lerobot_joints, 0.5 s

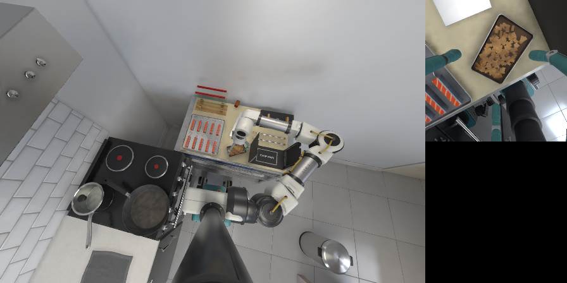R joints 98 44 -102 120 -90 82 52, 381 -106 118, 0 -1 -100, -92 -40 0, 116, tips 0 -67 200, 55 32 201, -55 32 201. Torso joints 405. Camera 44 1 1044, 36 6 -93, 14 -99 0
{"j1.pos": 97.8, "j2.pos": 44.3, "j3.pos": -102.0, "j4.pos": 119.9, "j5.pos": -89.5, "j6.pos": 81.9, "j7.pos": 51.6, "grip.pos": 66, "thumb_x.pos": 0.0, "thumb_y.pos": -66.7, "thumb_z.pos": 200.2, "index_x.pos": 54.9, "index_y.pos": 31.7, "index_z.pos": 200.6, "middle_x.pos": -54.8, "middle_y.pos": 31.6, "middle_z.pos": 200.6, "t1.pos": 404.7}

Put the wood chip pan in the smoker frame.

{"j1.pos": 93.0, "j2.pos": 44.7, "j3.pos": -104.4, "j4.pos": 119.5, "j5.pos": -95.6, "j6.pos": 78.4, "j7.pos": 51.7, "grip.pos": 78, "thumb_x.pos": 0.0, "thumb_y.pos": -74.2, "thumb_z.pos": 199.6, "index_x.pos": 64.5, "index_y.pos": 36.9, "index_z.pos": 199.5, "middle_x.pos": -64.8, "middle_y.pos": 36.9, "middle_z.pos": 199.4, "t1.pos": 404.8}
